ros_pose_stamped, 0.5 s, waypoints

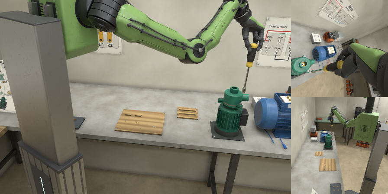R 611 -497 456, -17 -30 -94, 90 -43 -3, 21, tips 14 27 124, 24 64 126, 4 63 125, -10 43 56. Base. Camera -530 -760 767, 72 52 -46, 60 -80 2
pose: {position: {x: 0.6106, y: -0.4966, z: 0.4559}, orientation: {x: 0.832, y: 0.526, z: -0.156, w: 0.081}}
gripper: {position: 0.0213}
thumb: {thumb_x: 0.0143, thumb_y: 0.0275, thumb_z: 0.1239}
index: {index_x: 0.0236, index_y: 0.0645, index_z: 0.1256}
middle: {middle_x: 0.0039, middle_y: 0.0631, middle_z: 0.1247}
ring: {ring_x: -0.0099, ring_y: 0.0428, ring_z: 0.0561}
base: {forward: 0.0000, left: 0.0000, turn_left: 0.000}

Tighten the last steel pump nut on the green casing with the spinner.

pose: {position: {x: 0.6300, y: -0.5021, z: 0.4241}, orientation: {x: 0.809, y: 0.558, z: -0.177, w: 0.054}}
gripper: {position: 0.0061}
thumb: {thumb_x: 0.0187, thumb_y: 0.0665, thumb_z: 0.1059}
index: {index_x: 0.0205, index_y: 0.0426, index_z: 0.1175}
middle: {middle_x: 0.0048, middle_y: 0.0448, middle_z: 0.1159}
ring: {ring_x: -0.0099, ring_y: 0.0429, ring_z: 0.0562}
